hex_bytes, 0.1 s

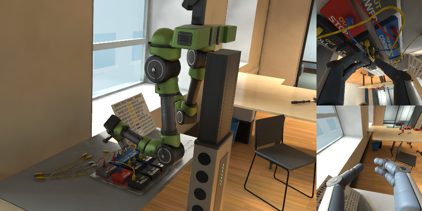R 105 500 2329, 31 34 89, 95 -8 -30, 24, tips 0 -21 145, 12 20 146, -12 20 146. L -133 775 1683, 38 87 33, -48 -12 87, 25, tips 0 21 146, 12 -22 147, -12 -20 147. Base. Camera 927, 2 29 96, 100 -7 0

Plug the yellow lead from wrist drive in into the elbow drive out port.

7FF7FA802800800800CFC80080080080080080080080080080F8937FB8A88DD8B4CF1800800800800800800800800800800800800
